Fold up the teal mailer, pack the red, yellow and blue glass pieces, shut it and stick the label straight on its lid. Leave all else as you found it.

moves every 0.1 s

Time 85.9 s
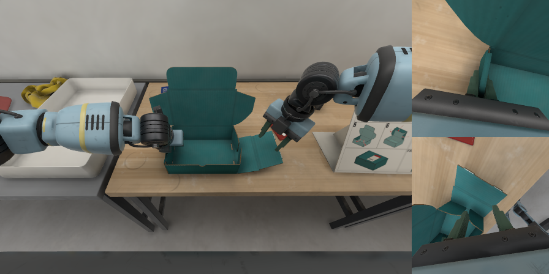C550 R550602329484599507569516429053e616528280 L466625345500588547600499501009e397553293 E500550

R521500500502483503497 L500501500500500501497
R521501501503482503500
R520502502503482503500 L500501500500500500497
R521503504503483503500
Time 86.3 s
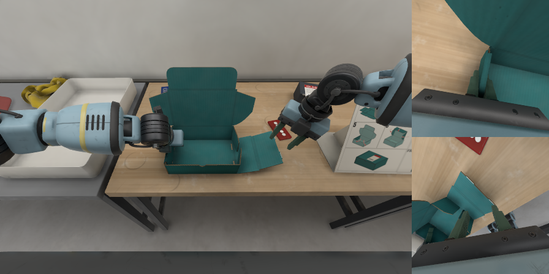C550 R559602329478597506584522450050e623531274 L466625345500588547600500501009e397553293 E500550

R522505506503483502497
R522509508503482502500
R521511510503482503500
R520512511502482503500
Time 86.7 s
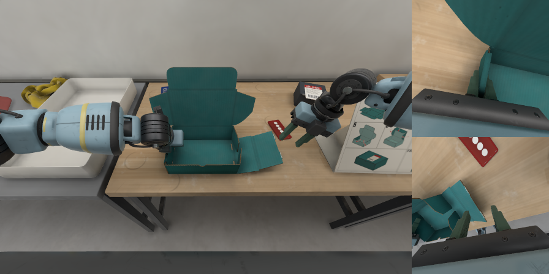C550 R568606333473596504593527475047e627536270 L466625345500588547600500501009e397553293 E500550

R517513510502482503496e500508501
R511515507503483503500e499507502
R506519504503484502500e498509503
R499531502502490501500e495513507
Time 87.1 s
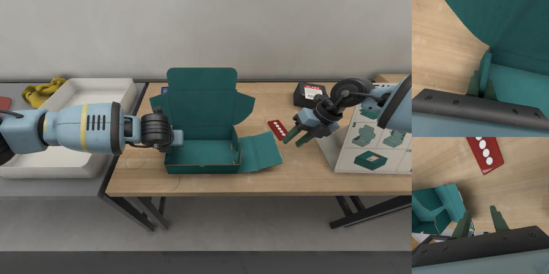C550 R573614336469595500595531499043e627540271 L466626345500588547600500501009e398554293 E500550

R494540501e493515509
R495529500
hold
hold
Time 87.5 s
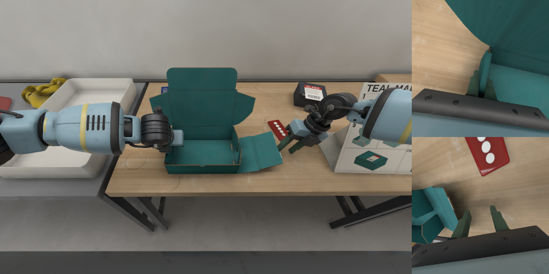C550 R571623336469595500595531500043e625544274 L466626345500588547600500501009e398553293 E500550

R499500500
R497500500500500501500
R487496500500500506500
R476491499500500511503
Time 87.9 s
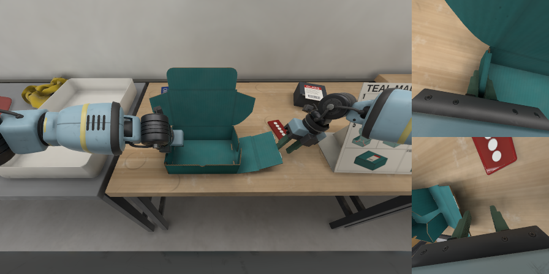C550 R568622336464593500593536500043e625545274 L466626345500588547600500501009e398554293 E500550

R474486499500500510500
R474482499500500508505
R476479500500500507500
R476480500500500507512
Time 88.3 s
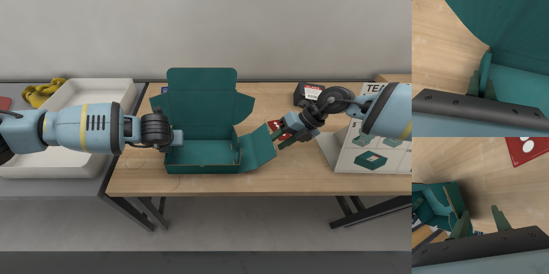C550 R557614335452588501588548500057e624545274 L466626345500588547600500501009e397554293 E500550

R474481500
R471484500500500502513e490491511
R468489500
R468492500500500500503
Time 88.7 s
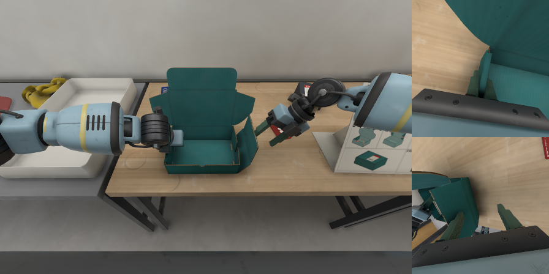C550 R545607335450586501586550500078e621542277 L466626345500588547600500501009e398554293 E500550

R468496500
R468499500
R470503500
R473508500500499499500e481498515
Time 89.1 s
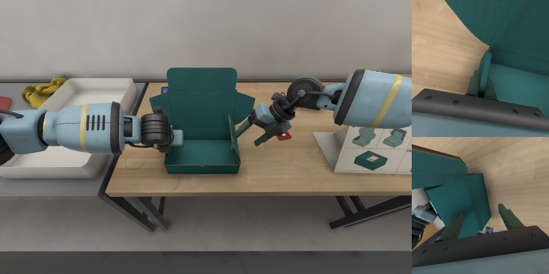C550 R532608335450587500587550500078e614542284 L466626345500588547600500500009e398554293 E500550

R477509500500500497500
R479508500500500494500
R485508500500500492500
R492507500500500490500
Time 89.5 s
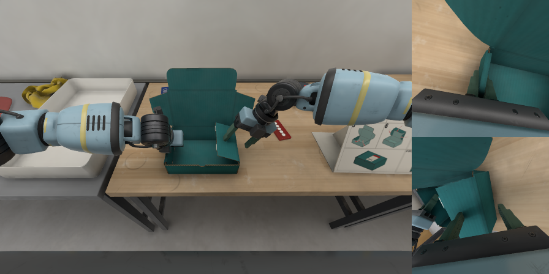C550 R524611336458591500591542500078e606540289 L466626345500588547600500500009e398554293 E500550

R496507500500500489500
R496507501500500489495
R497509502502500488500
R499510504505500486495
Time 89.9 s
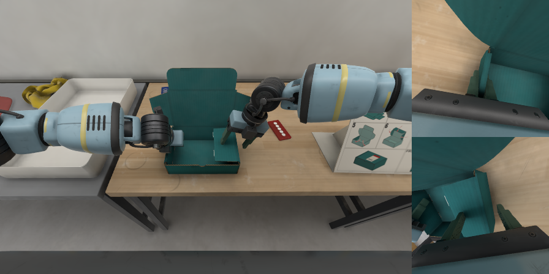C550 R523614336474597502597526500068e598536294 L466626345500588547600500500009e398554293 E500550

R499509505507501486500
R499510506507501486494
R499510505506501485500
R500510506507502486494e471490508
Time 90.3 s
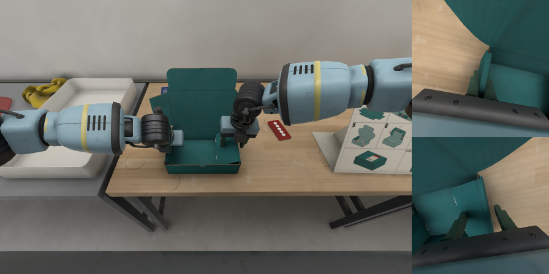C550 R522618338495599512600505501056e587532297 L466626345500588547600500501009e398554293 E500550

R499512509512501491500
R499514512516501497494
R498514514518500500500
R498513513518500500493e497509502
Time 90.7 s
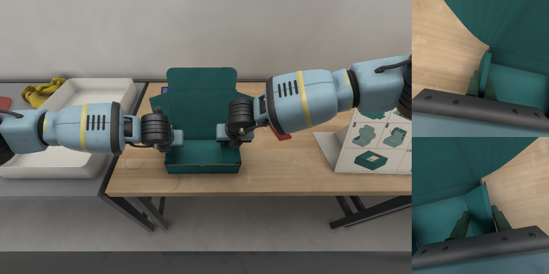C550 R521623343500594535600500500044e581530299 L466626345500588547600500501009e398554293 E500550

R499511510515500500500e501515502
R502509508511500500493e504515501
R506506505506500500500e509511499
R507504502502500500493e511510498
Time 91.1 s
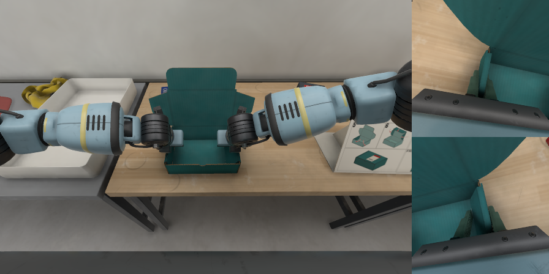C550 R523626345500588547600500500031e583535299 L466626345500588547600500501009e398554293 E500550

R508502501e509505498
R507500500500500500493
hold
R503500501500500499493
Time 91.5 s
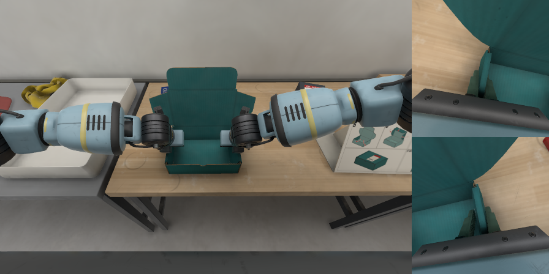C550 R524626345499588547600501500021e586536298 L466625345500588547600499501009e398554293 E500550

hold
R501501501500501499493
hold
R499500500500500500494
